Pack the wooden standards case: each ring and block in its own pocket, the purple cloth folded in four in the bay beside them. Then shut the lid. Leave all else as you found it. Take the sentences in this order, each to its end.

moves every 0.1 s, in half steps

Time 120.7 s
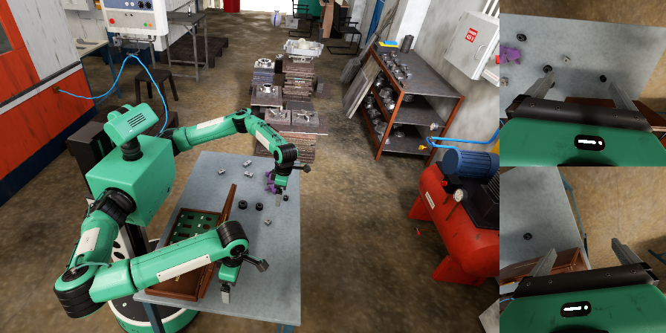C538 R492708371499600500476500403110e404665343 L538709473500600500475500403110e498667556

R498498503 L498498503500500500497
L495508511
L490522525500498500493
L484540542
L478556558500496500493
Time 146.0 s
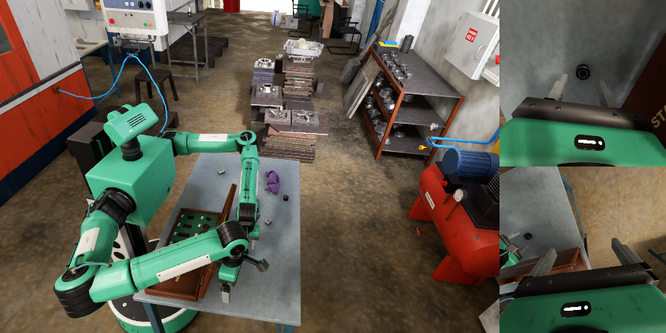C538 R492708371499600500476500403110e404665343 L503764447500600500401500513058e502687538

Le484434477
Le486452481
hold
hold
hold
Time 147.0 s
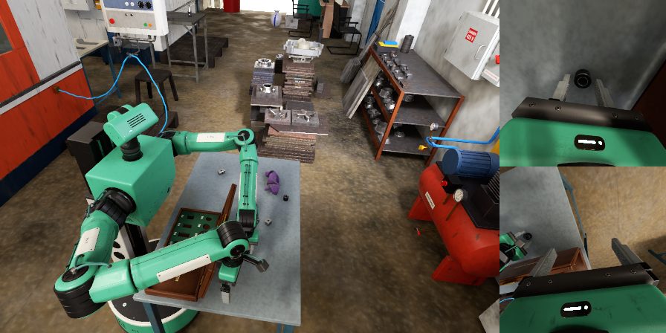C538 R492708371499600500476500403110e405665343 L503774447500600500401500513048e500682533

L496514502
L496504502
hold
hold
L501496503500500500479
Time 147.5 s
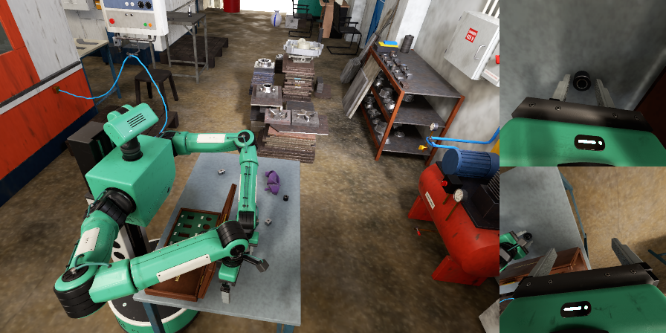C538 R492708371499600500476500403110e404665343 L503775448500600500401500513046e500683533

hold
L499498502
hold
L499494502
L504476501498500499493
L513450499e497478505
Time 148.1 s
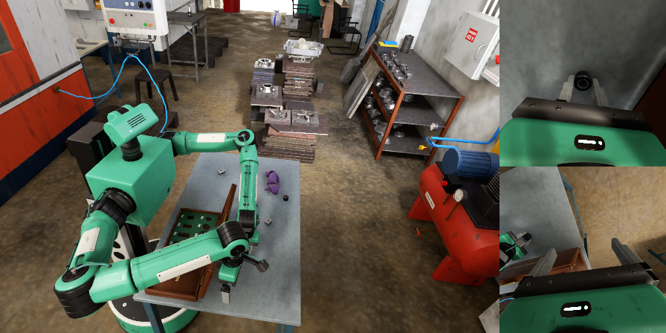C538 R492708371499600500476500403110e404665343 L504772447500600500401500513033e500682533

L520422499e493462507
L522402500e492458509
L522392500500494500500e489454509
L519390501500486500500e487452506
L512390501500482500500e485452504
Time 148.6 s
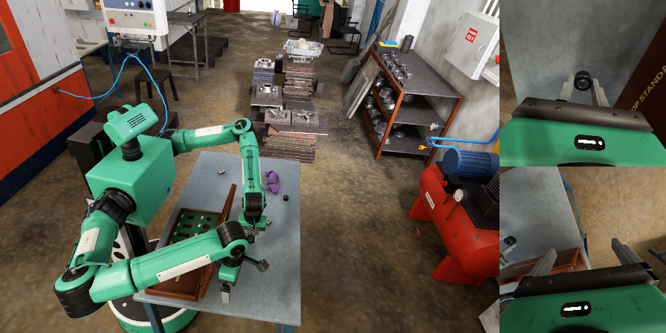C538 R492708371499600500476500403110e404665343 L510746447500600500400500507033e498670536

L509388501500482500500e483454503
L509388501500482500500e482456498
L509390501500482500500e481456497
L505390503500482500500e479456495
L497392508500482500500e477456499
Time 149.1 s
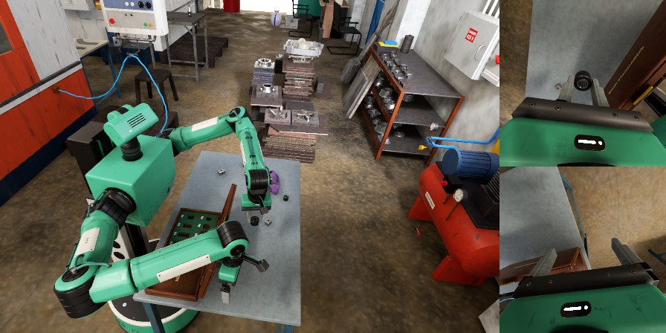C538 R492708371499600500476500403110e404665343 L511717447500600499400500490033e492657538

L474402521500478500500e476452515
L449420536500476500500e475450534
L428446550500478500500e478454550
L413472557500480500500e481464557
L407490560500482500500e480468559
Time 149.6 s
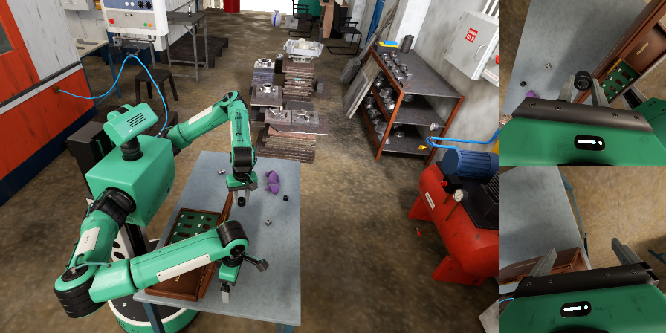C538 R492708371499600500476500403110e404665343 L495702457501600499404500471033e486644548

L404498561502482501500e478470555
L403498558502482501500e477472552
L405498559500482500500e474474550
L404498561499482502500e471474550
L404500561501482503500e470476548
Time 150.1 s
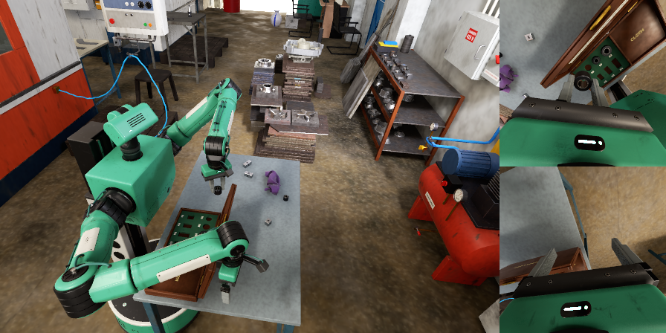C538 R492708371499600500476500403110e405665343 L470702473500600500411500455033e478635563

L405504559501482503500e469476542
L409514557500482500500e470478538
L421540550500478500500e478486526
L436566541499476502500e489494509
L465590527501478503500e506504487
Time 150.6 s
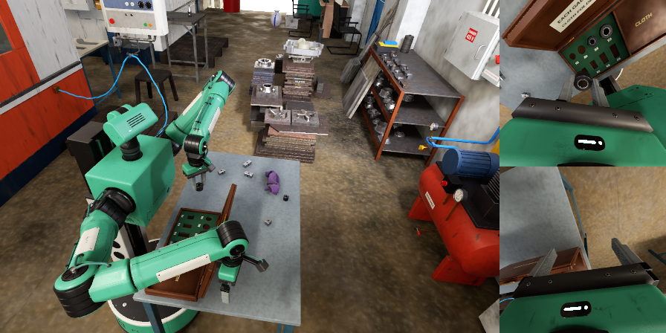C538 R492708371499600500476500403110e405665343 L450713485500600500421500439033e471630572

L488602514502480501500e521510466
L502608504500482500500e528516454
L506608502498482499500e528518447
L506606502498482499500e530522441
L506604502500484500500e530526434
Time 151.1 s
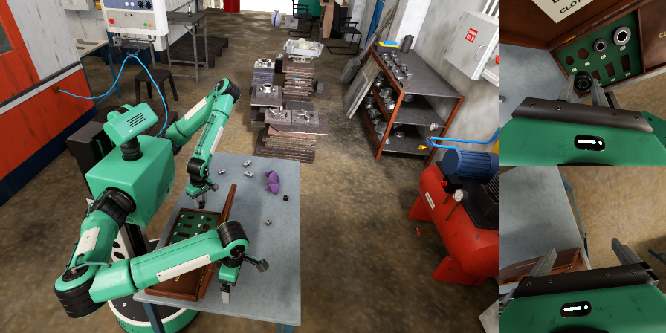C538 R492708371499600500476500403110e405665343 L451742486500600500433500426033e477634559

L506606502500484500500e529530428
L506602502500486500500e527534427
L503584502498492499500e522532438
L499560502e517528453
L498532503e510518475
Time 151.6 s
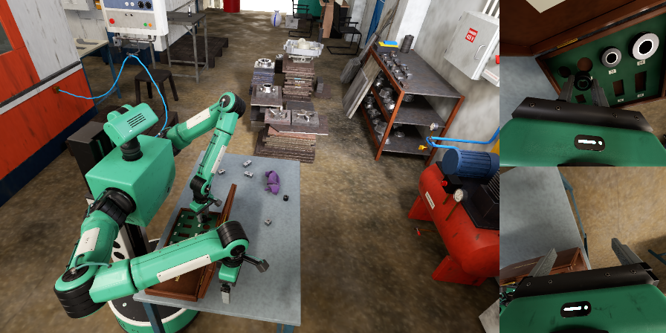C538 R492708371499600500476500403110e405665343 L453765486500600500439500421033e483641541

L499508502500500500500e504508493
hold
hold
L506510494
L513520487
